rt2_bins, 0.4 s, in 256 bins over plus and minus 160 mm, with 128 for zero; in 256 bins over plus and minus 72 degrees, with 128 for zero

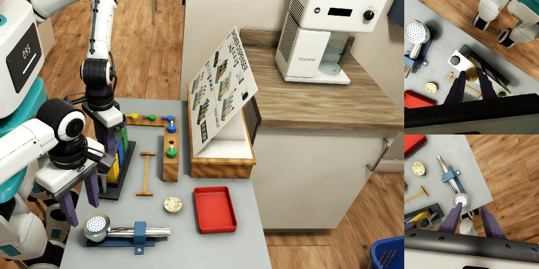R 315 -321 1013, 0 0 -100, -59 -81 0, 50. L 328 -76 961, 0 0 -100, -64 77 0, 32. Base. Camera 481 -769 1638, 13 75 -65, 99 -8 10

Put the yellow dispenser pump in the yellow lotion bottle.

0 128 128 128 128 128 128 154 128 128 128 128 129 40 211 128 128 128
